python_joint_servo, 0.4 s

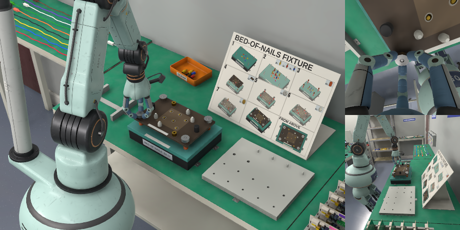R joints -18 14 136 -5 23 167, 299 104 910, 0 1 -100, -82 -58 0, 21, tips 0 -19 146, 15 9 146, -16 10 146. Torso joints 281. Base. Camera -673 -949 2081, 56 52 -64, 65 -76 -5
arm.servo_j([-0.314, 0.237, 2.375, -0.092, 0.404, 2.923])
arm.gripper.move(0.021)
arm.move_thumb(0.000, -0.019, 0.146)
arm.move_index(0.015, 0.009, 0.146)
arm.move_middle(-0.016, 0.010, 0.146)
torso.move(0.281)
base.move(0.000, 0.000, 0.000)

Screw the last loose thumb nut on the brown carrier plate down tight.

arm.servo_j([-0.317, 0.235, 2.373, -0.091, 0.409, 2.666])
arm.gripper.move(0.023)
arm.move_thumb(0.000, -0.021, 0.146)
arm.move_index(0.017, 0.010, 0.146)
arm.move_middle(-0.018, 0.010, 0.146)
